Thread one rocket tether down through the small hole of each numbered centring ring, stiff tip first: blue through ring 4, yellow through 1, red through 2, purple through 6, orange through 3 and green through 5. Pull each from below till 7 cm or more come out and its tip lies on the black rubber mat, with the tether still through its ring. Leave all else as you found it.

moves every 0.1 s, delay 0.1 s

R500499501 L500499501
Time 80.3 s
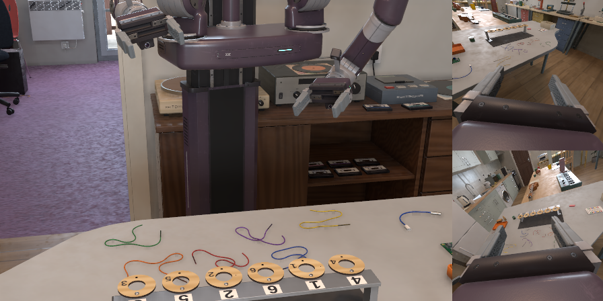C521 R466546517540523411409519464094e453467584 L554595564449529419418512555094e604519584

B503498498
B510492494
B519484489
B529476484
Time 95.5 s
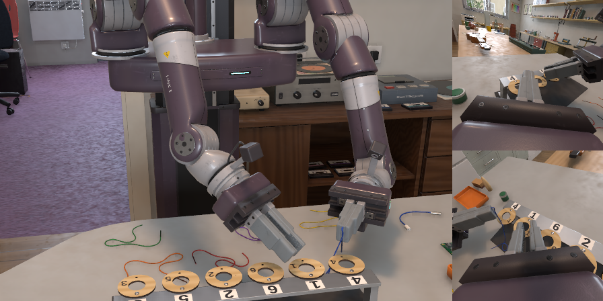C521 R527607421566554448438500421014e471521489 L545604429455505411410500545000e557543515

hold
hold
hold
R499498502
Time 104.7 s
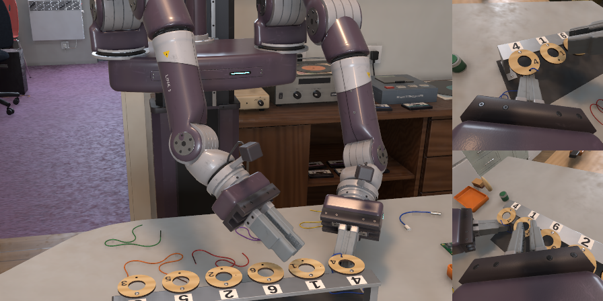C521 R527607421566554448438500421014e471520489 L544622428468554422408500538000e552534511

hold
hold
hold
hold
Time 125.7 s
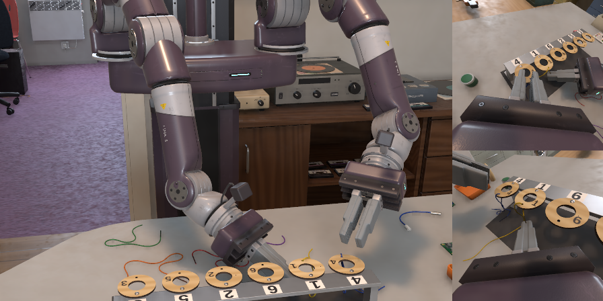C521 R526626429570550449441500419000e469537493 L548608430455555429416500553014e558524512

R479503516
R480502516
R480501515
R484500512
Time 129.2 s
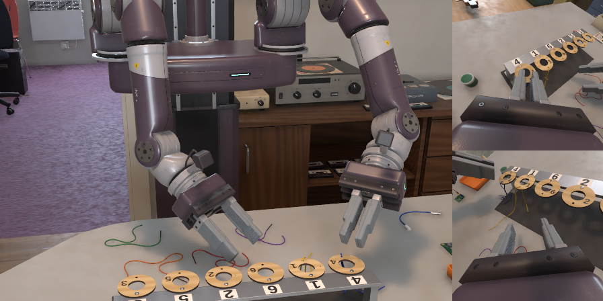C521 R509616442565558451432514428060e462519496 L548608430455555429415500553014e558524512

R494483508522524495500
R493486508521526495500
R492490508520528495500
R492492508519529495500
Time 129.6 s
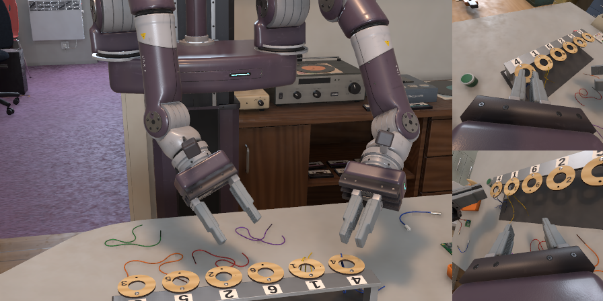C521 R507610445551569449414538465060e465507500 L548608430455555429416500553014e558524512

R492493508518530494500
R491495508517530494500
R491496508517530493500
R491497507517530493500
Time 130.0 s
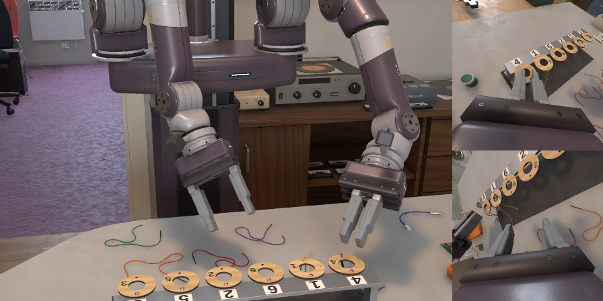C521 R503608448536578449414550515060e467501504 L548608430455555429415500553014e558524512

R491499507516530492500
R491500507515530492500
R491500507515530492500
R492500507515530491500
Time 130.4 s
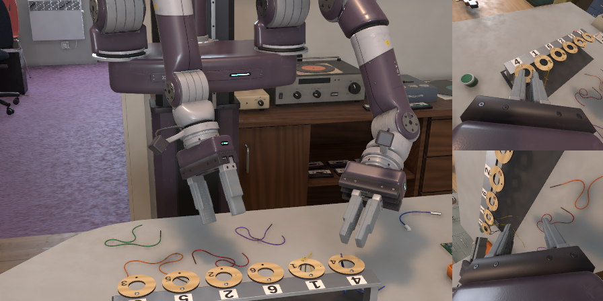C521 R500608451525585455438550560060e469498505 L548608430455555429415500553014e558524512

R492501507514530491500
R491502506514530492500
R491503506514530492500
R491504506513530493500
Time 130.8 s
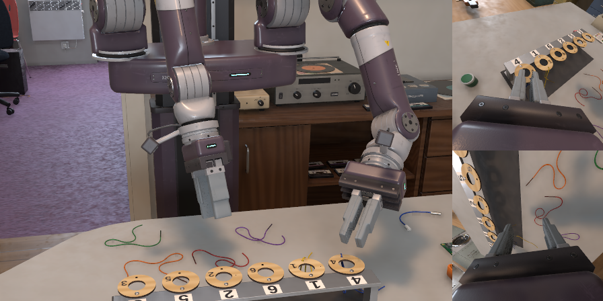C521 R497610453519591464478540589060e469497504 L548608430455555429415500553014e558524512

R491504507513531494500
R491505507513532494500
R491506506512532495500e501500487
R491507506511532496500
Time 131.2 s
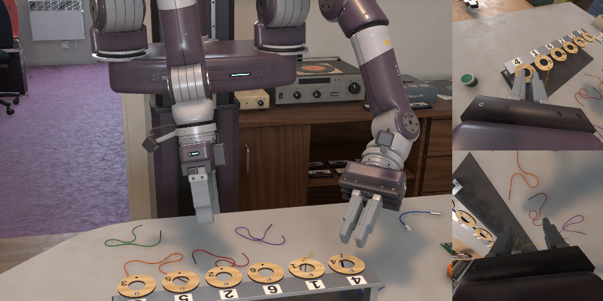C521 R493612456514596474525522594060e471494497 L548608430455555429415500553014e558524512

R490507506511532498500
R491508507511533499500
R492509505510534500500
R492510505509533500500
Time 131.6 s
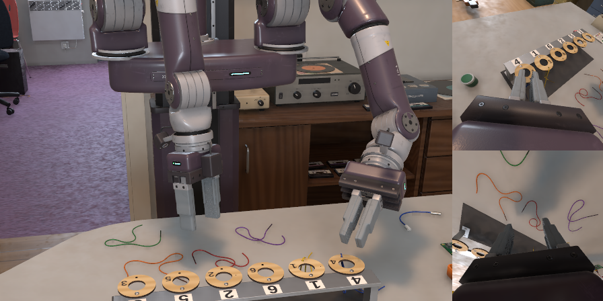C521 R490615458508598484562508578060e472495493 L548608430455555429415500553014e558524512

R492511505509533500500
R493514506509533501500
R494518506508528502500
R494520505506521502500
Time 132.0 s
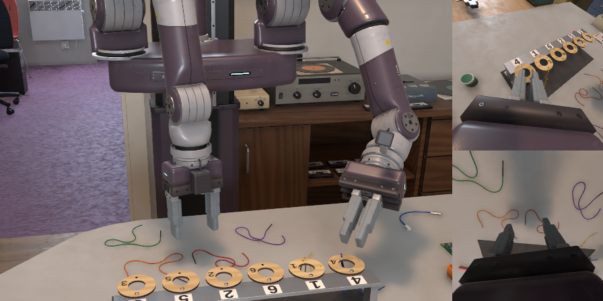C521 R487623460501600497593500537060e472503489 L548608430455555429415500553014e558524512

R496518503504512501500
R497514502
R499507501500500500500
hold
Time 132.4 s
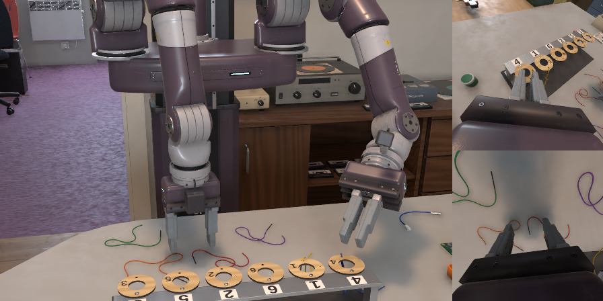C521 R486629461500600501596500526060e472509487 L548608430455555429415500553014e558524512

hold
R499499501
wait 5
R500499500
Re497508508
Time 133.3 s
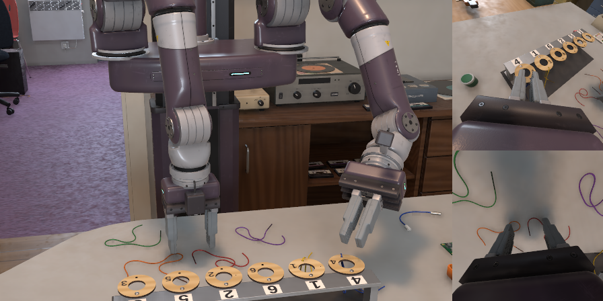C521 R486629461500600500596500527060e473509487 L548608430455555429415500553014e558524512

R500499500
hold
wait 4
R500500501500501500460
R500500501500506500460
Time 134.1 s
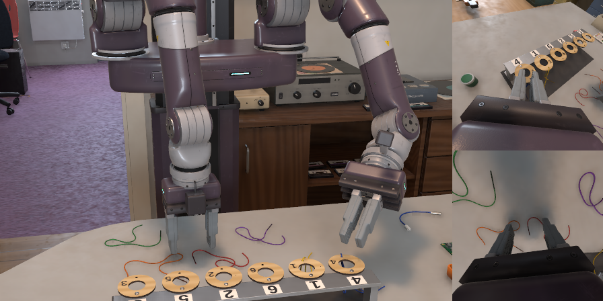C521 R486629461500600501596500526045e473509487 L548608430455555429415500553014e558524512

R500501501500512500468
R500501501500515500500
R500501501500516500500
R501501501500515501500
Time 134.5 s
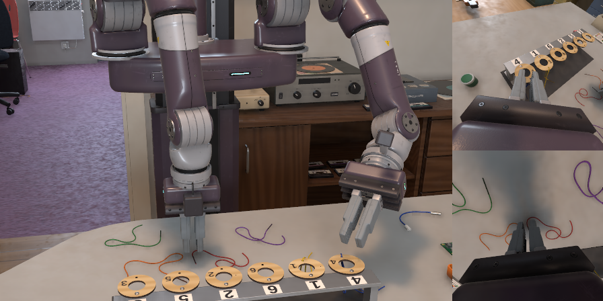C521 R486630461500600501600500507013e473510487 L548608430455555429415500553014e558524512

R501501502500515501500
R500501502500515500500
R500501502500515500500
R500501501499515500500
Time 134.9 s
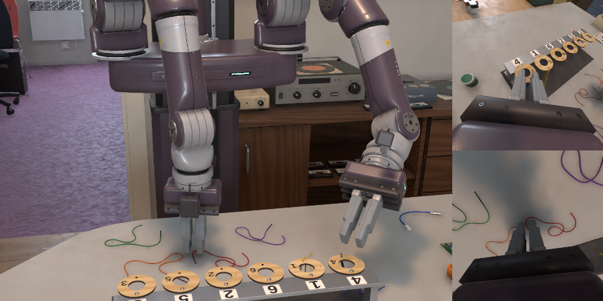C521 R487630461500600501599501484013e473510487 L548608430455555429415500553014e558524512

R501501501499514500500
R500502501500509500500
R500503501
R500503500
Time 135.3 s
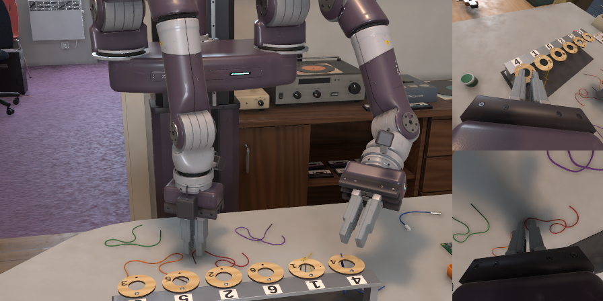C521 R487632461500600501596501471013e474512487 L548608430455555429415500553014e558524512

R500503500
R499503501
R499503501
R499499501
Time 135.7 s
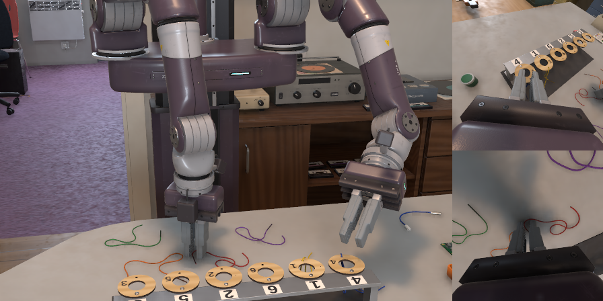C521 R487633461500600501596500471013e474513487 L548608430455555429415500553014e558524512

hold
hold
hold
hold
hold
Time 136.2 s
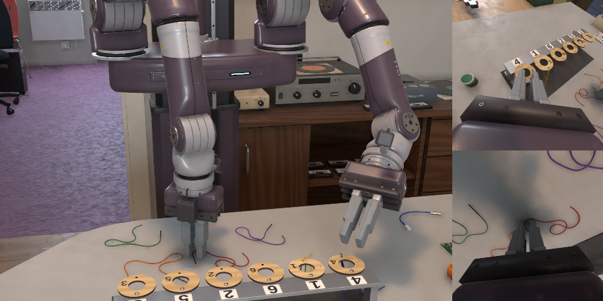C521 R487633461500600501596501471013e474512487 L548608430455555429415500553014e558524512

R499500501
R499500501500500500494
R499500501500500500494
R499500501500500500495
hold
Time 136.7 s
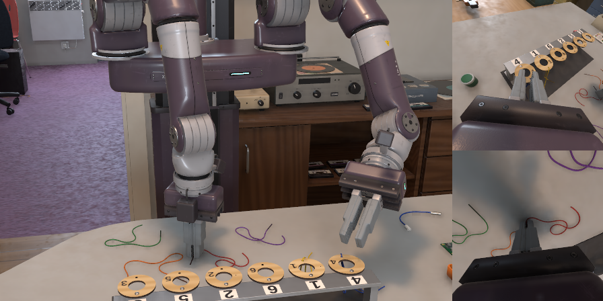C521 R487633461500600501596501471000e474512487 L548608430455555429415500553014e558524512

hold
hold
R500498501500500500513
R500495501
R499493500
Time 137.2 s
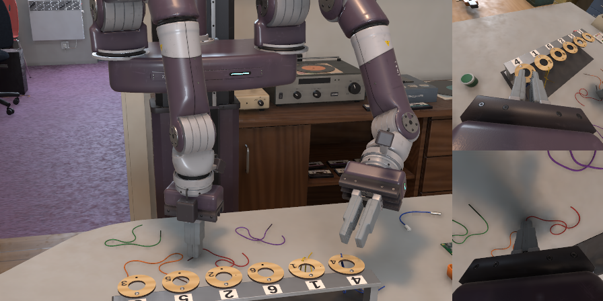C521 R487632461500600501596501471013e474512487 L548608430455555429415500553014e558524512

R499492500499500499540
R499494501499500499540
R499496501500500500517
R500497500
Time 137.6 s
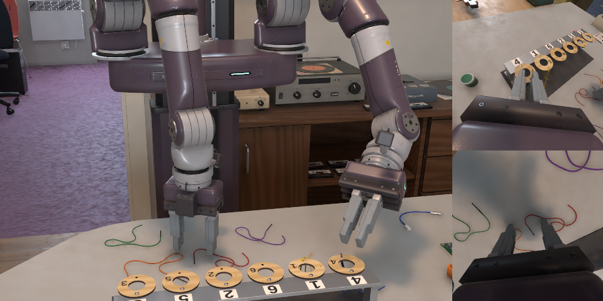C521 R487630461500600500596500471053e473509488 L548608430455555429415500553014e558524512

R500498500
hold
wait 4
R499500501
hold
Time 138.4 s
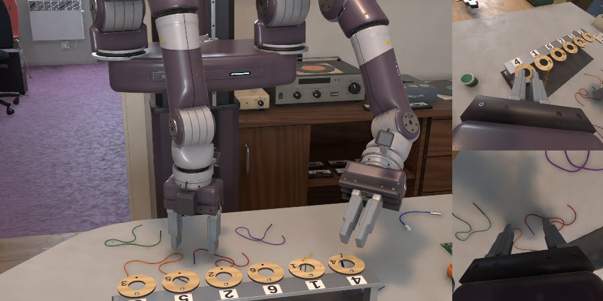C521 R487629461500600501596500471060e473509488 L548608430455555429415500553014e558524512

hold
hold
R499497501500494500500
R499496501500488500500
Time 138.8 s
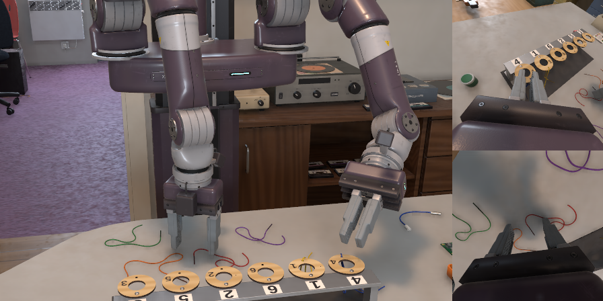C521 R487629461500600501596500472060e473509488 L548608430455555429415500553014e558524512

R499497501500481500500
R499500501500478499500
R499501501500482499500
R499502501499489500500
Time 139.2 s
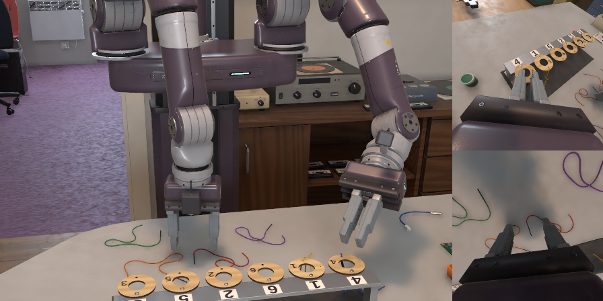C521 R487629461500600501600500501060e473509488 L548608430455555429415500553014e558524512

R499501501499494500500
hold
hold
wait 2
R499500500500500500460
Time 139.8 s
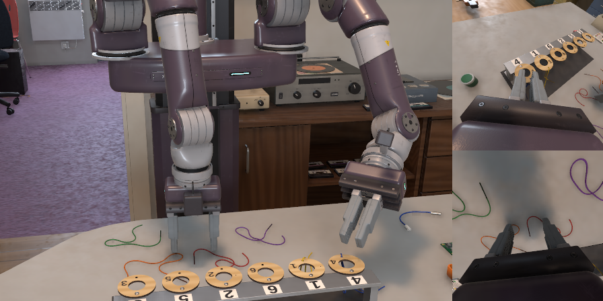C521 R487630461500600500600500507060e473509488 L548608430455555429415500553014e558524512

R499501498501500500460
R499502498501500500471
R500503499
R500504500
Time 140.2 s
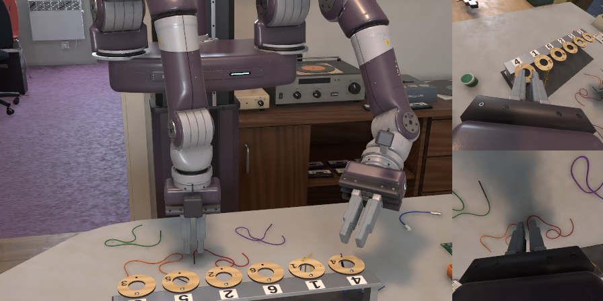C521 R487630460500600501600500507013e473511487 L548608430455555429415500553014e558524512

R499504501
R499504501
R499503501
R500503500
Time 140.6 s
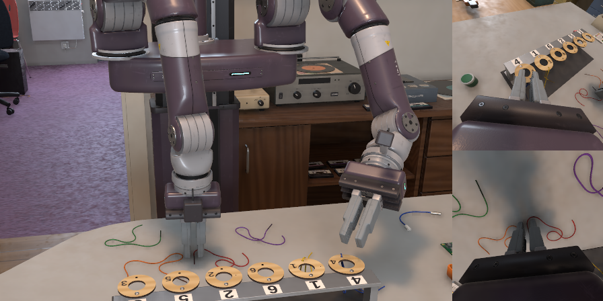C521 R487633460500600501600500507013e473513487 L548608430455555429415500553014e558524512

R500503500
R499499501
hold
R500499500
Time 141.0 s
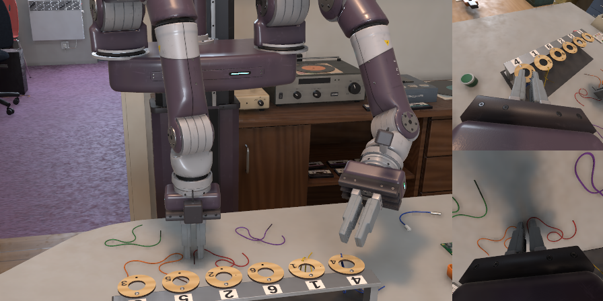C521 R487633460500600501600500507013e473513487 L548608430455555429415500553014e558524512

hold
hold
hold
hold
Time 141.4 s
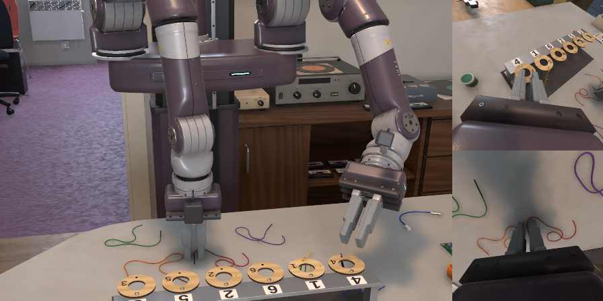C521 R487633460500600501600500507013e473513487 L548608430455555429415500553014e558524512

R499500500500500500487
hold
R499500501
hold
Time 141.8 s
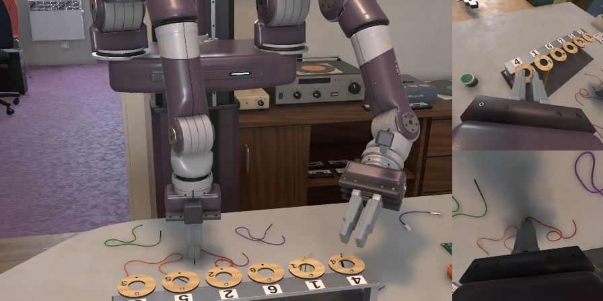C521 R487633460500600501600500507000e473513487 L548608430455555429415500553014e558524512

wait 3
R499499501
R499491500
R499483499498498499500
R499477497495487498500
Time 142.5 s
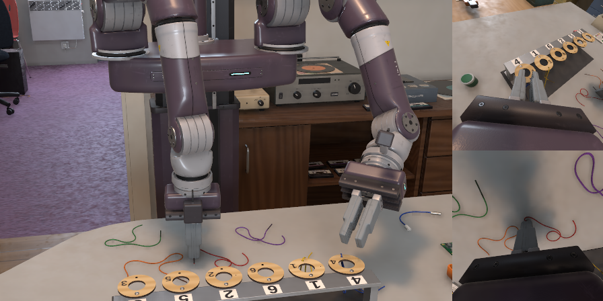C521 R487631460500600501600500507000e473509487 L548608430455555429415500553014e558524512

R499476495492476497500
R499478493490469498500
R498480491488467499500
R498483491488466500500
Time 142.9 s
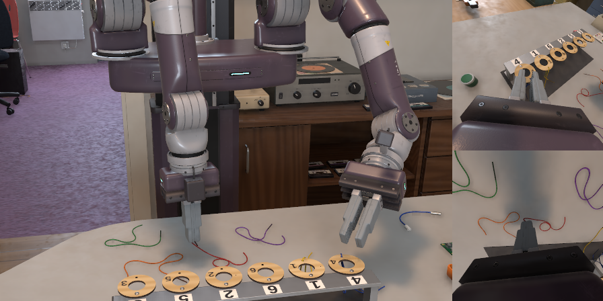C521 R486621457505599489591500542000e470500491 L548608430455555429416500553014e558524512

R498485491488467501500
R499486490487467502500
R499487490486467504500
R499488489485468506500
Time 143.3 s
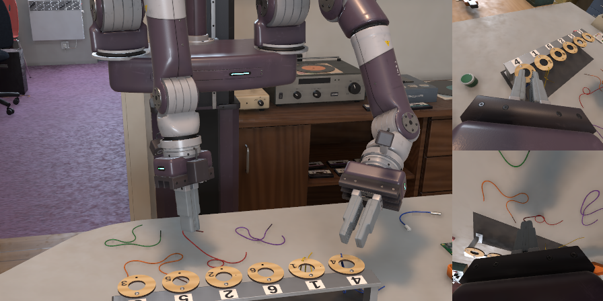C521 R486615453512596474560514579000e468495493 L548608430455555429416500553014e558524512

R498489489484469507500
R498490489484468508500
R499491489484469509500
R499491488483469510500
